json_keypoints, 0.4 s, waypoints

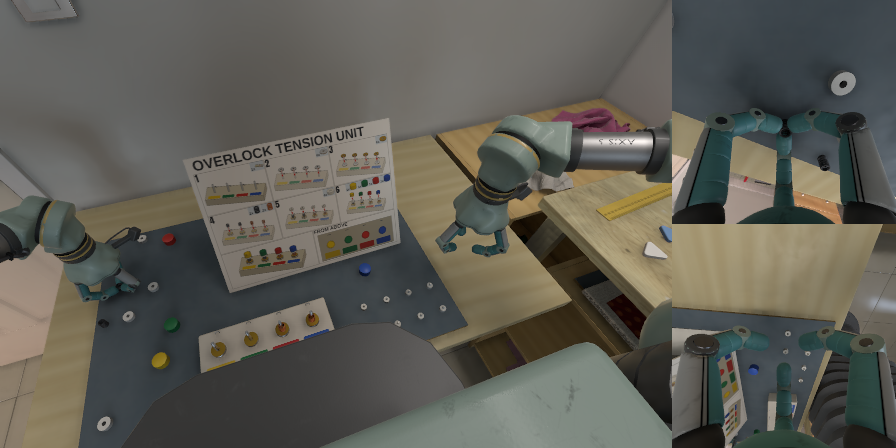R 358 -379 136, 0 0 -100, -91 42 0, 36, tips 0 -26 132, 23 13 133, -23 13 133. L 559 330 12, 0 0 -100, -50 -87 0, 9, tips 0 13 132, 10 -5 131, -11 -6 132. Base. Head -18 51. Camera 97 -25 657, 59 -20 -78, -32 -95 0
{"right": {"points": [357.8, -378.6, 256.4, 383.4, -390.5, 136.4, 332.1, -367.0, 136.4], "thumb": [0.0, -26.2, 132.5], "index": [22.9, 12.8, 132.6], "middle": [-22.7, 13.1, 132.7]}, "left": {"points": [558.9, 329.9, 132.3, 551.8, 317.5, 12.3, 566.0, 342.4, 12.3], "thumb": [0.0, 13.2, 131.6], "index": [10.0, -5.3, 131.4], "middle": [-10.9, -6.3, 131.7]}, "base": [0.0, 0.0, 0.000], "head": [-0.321, 0.898]}

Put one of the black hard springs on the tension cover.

{"right": {"index": [22.8, 12.2, 132.5], "middle": [-23.0, 13.4, 132.6]}, "left": {"points": [539.1, 311.0, 198.9, 534.2, 302.4, 78.9, 544.1, 319.7, 78.9], "thumb": [0.0, 9.3, 129.6], "index": [4.2, -2.7, 128.0], "middle": [-4.1, -2.6, 127.1]}, "base": [0.0, -0.1, 0.000]}
